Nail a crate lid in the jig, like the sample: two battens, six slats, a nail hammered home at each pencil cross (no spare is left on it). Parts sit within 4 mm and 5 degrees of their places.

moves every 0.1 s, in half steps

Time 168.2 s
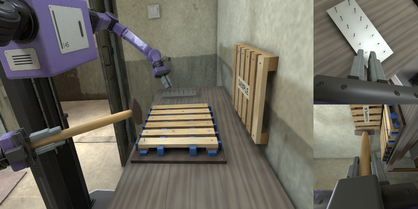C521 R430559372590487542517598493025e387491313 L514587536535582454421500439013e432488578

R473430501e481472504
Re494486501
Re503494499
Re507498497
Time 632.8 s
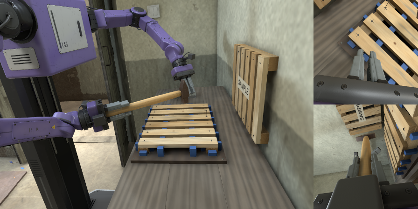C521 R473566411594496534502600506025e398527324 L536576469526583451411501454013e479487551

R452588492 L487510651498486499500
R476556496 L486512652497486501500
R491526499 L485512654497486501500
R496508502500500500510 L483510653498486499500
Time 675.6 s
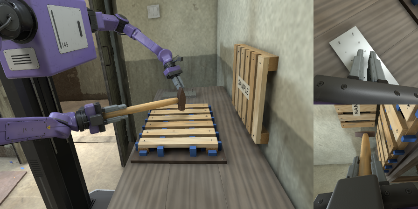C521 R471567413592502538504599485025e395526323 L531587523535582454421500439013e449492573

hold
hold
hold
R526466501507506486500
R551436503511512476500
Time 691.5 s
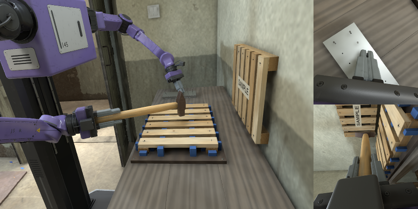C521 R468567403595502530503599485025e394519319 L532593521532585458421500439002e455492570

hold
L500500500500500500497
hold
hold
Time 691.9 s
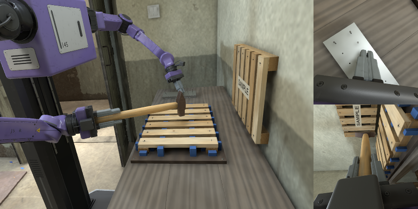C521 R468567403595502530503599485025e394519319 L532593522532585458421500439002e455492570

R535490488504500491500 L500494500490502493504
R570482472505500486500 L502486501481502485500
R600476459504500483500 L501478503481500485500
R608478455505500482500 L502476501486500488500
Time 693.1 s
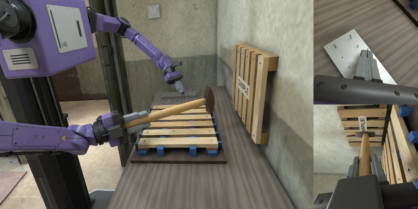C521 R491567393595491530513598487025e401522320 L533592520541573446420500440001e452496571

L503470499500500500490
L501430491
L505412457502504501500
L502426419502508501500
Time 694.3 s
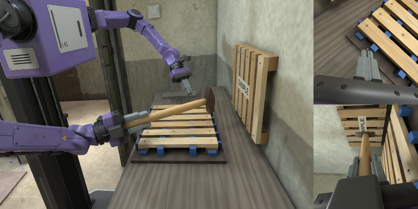C521 R491567393595492531513598487025e401522320 L537579473531575442411501454001e473489558

L510498354502514501500
L508498353502514501500
L508496353502514501500
L508496353502514501500
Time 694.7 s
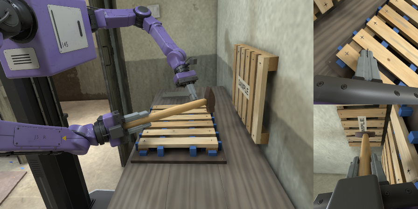C521 R492567393595492531513598487025e401522320 L538579450525576441408500461001e485487541

L510498354502514501500
L510500354502514501500
L511512360501514498500
L509524373500512500500
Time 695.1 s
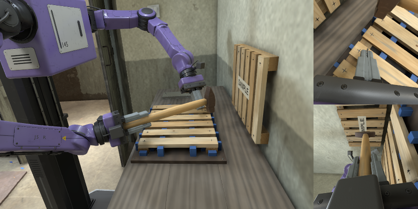C521 R492567393595492531513598487025e401522320 L540580427520577440405500468001e492491524

L506526412
L504516452
hold
hold
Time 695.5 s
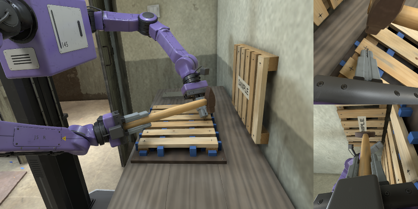C521 R492567393595492530513598487025e401522320 L541583419518577439404499470001e493497514

hold
hold
hold
L505504486492500497500
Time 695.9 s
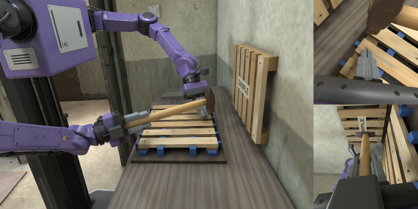C521 R492567393595492530513598487025e401522320 L541583419519577439404500470001e493497514

L509506477486500495500
L509508477486500495500
L506508487
L502510494
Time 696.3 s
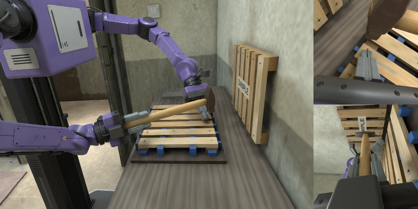C521 R492567393595492530513598487025e401522320 L542584416520573434404500471001e493502514

L501510498
hold
hold
hold
hold
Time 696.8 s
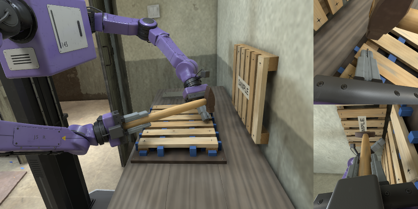C521 R491567393595492530513598487025e401522320 L542585415520572434404500470001e492503513

R499488516500500500500
R497478529498500503500
R497478529
hold
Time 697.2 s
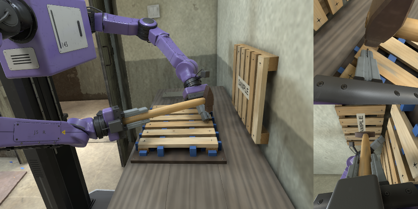C521 R491565396595496530509599486025e401521320 L542585415520572434404500470001e492503513

hold
R501494503
R500496500501500496500
hold
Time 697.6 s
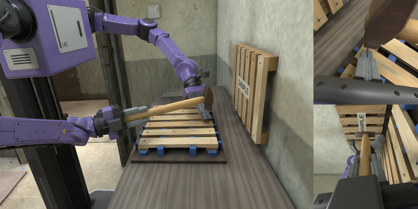C521 R491564397595496531509599486025e401521320 L542585415520572434404500470001e492503513

hold
R502496501
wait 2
R504484501499500502500
R504474501498500506500
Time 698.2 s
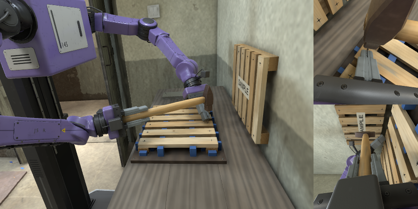C521 R491564397595498531507599485025e401521320 L542585415520572434404500470001e492503513

R504472501498500506500
R503490502
R502550504
R501596506
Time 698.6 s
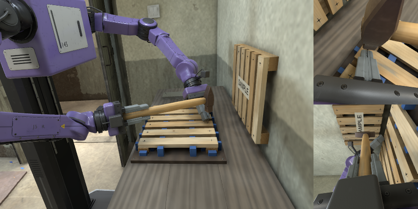C521 R492565397595501531504599484025e401519319 L542585415520572434404500470001e492503513

R499546502
R498460499
R498438496501500498500
R498460496503500488500e491492496
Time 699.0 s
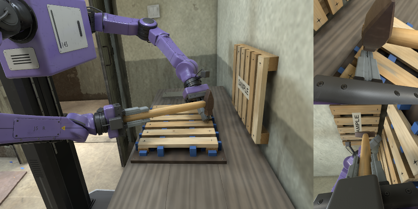C521 R491564397595502531503599484025e402520319 L542585415520572434404500470001e492503513

R498490499
hold
hold
hold
R500496500502500494500
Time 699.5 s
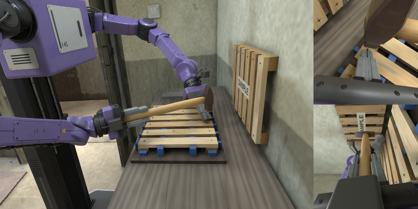C521 R491564397595496531509599485025e401521320 L542585415520572434404500470001e492503513

hold
hold
hold
R503486502499500502500
R505474503498500506500
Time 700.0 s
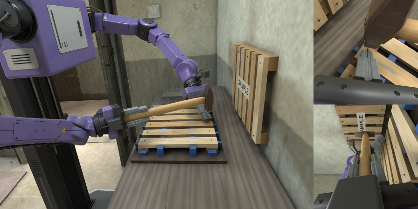C521 R491564397595498531507599485025e401521320 L542585415520572434404500470001e492503513

R505472503498500506500
R503490502
R501548503
R499594504
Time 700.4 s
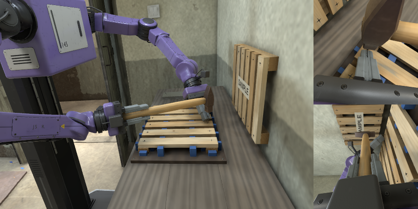C521 R491565397595501531504599484025e401519319 L542585415520572434404500470001e492503513

R501544503
R500462500
R499438497499500497500
R498460496503500488500
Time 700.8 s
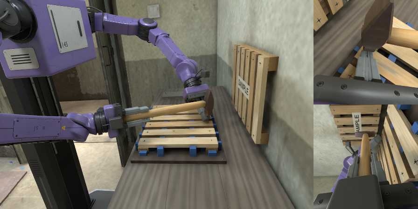C521 R491564397595502531504599484025e402520319 L542585415520572434404500470000e492503513

R497490498506500480500
R498504499
R500500500502500494500
hold
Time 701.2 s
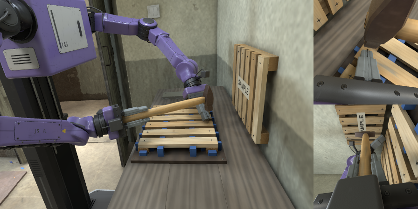C521 R491564397595496531509599486025e402521320 L542585415520572434404500470000e492503514

hold
hold
R500498500 L497506501502500501513
hold
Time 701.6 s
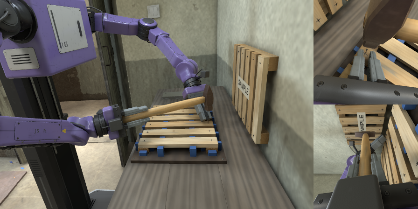C521 R491564397595496531509599485025e402521320 L542585415520572434404500470013e492503513

hold
hold
L498502506
L493478524
R502492501502500494500 L485454550
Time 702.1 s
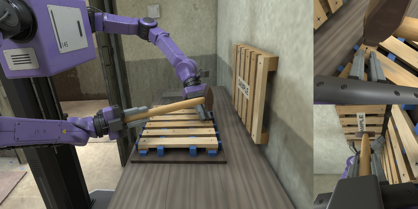C521 R491565397595496531509599486025e402521320 L541584417520572434404500470013e492502514

R499468504506500487500 L478436575e497426575
R497442508508498481500e494500501 L472436587e488430589
R498420511512498475500 L474456570500500500500
R498418511512498475500 L483476542
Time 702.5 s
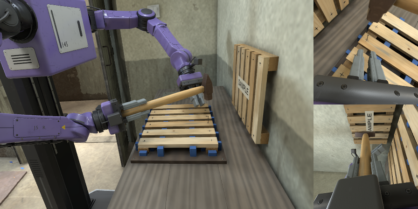C521 R491557398594488531516598489025e401520320 L538575429521572434405500470013e491492526

R498436506510500478500
hold
hold
hold
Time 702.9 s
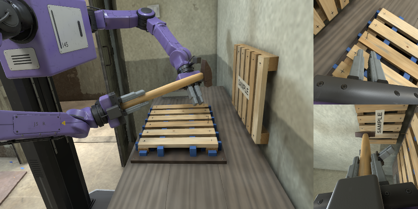C521 R491551398593481531522597492025e401520319 L538574430520572434405500470013e491491529

R499494502502500494500
hold
R500496500503500492500
hold
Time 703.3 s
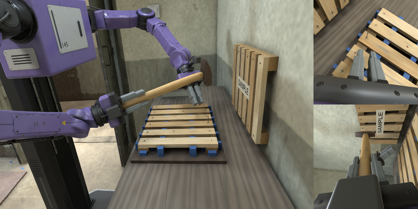C521 R491551398593480531523597493025e401520319 L537574430520572434405500470013e491491529

hold
hold
R502482501502500489500
R506470502505500486500
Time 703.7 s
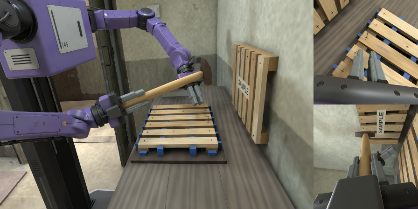C521 R491550398593479531524597493025e401520319 L537574430520572434405500470013e491491529

R506468502505500486500
R503502502501500496500
R499636502487500537500
R493742500477500569500e501542523
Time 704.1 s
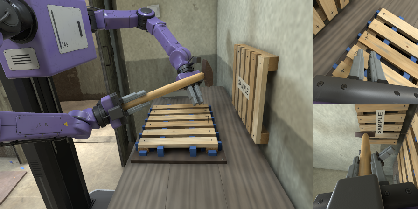C521 R492557399594486531517598491025e402521320 L537574430520572434405500470013e491491529

R494636498489500538500e498520511
R497440501507500478500e495492494
R497358501513500460500e494472484
R502370501511500462500
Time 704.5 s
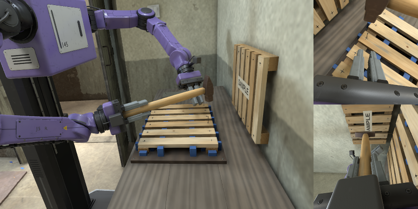C521 R492557398594487531516598490025e401522320 L538574430520573434404500470013e491491528

R499440502507500478500
R499480502
hold
R500496500502500494500
